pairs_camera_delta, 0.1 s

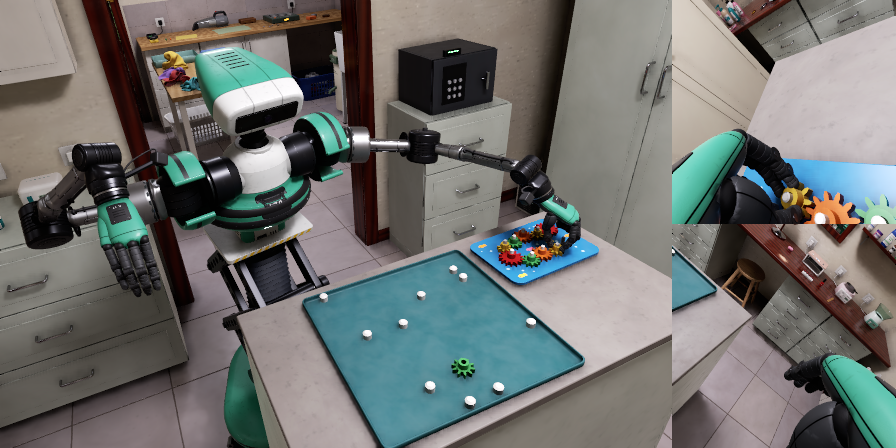R -353 84 901, 7 85 52, 50 43 -76, 96, tips 15 -12 123, 21 106 124, 4 106 125, -13 107 122, -28 104 102. L 582 53 1265, 9 85 52, -89 -17 42, 13, tips 15 -30 124, 24 -58 125, 6 -59 125, -10 -43 56, -22 -42 51. Base. Camera 1665, -7 -85 -52

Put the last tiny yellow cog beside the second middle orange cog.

R: position x=+0 y=+0 z=+0 | L: position x=+0 y=+4 z=+2 rotation rx=+0.0 ry=+0.0 rz=+0.0 grip=-13 thumb thumb_x=+1 thumb_y=-9 thumb_z=-2 index index_x=-1 index_y=+3 index_z=-2 middle middle_x=+1 middle_y=+4 middle_z=-2 ring ring_x=+0 ring_y=+0 ring_z=+0 little little_x=+0 little_y=+0 little_z=+0 | base forward=+0 left=+0 turn_left=+0.0
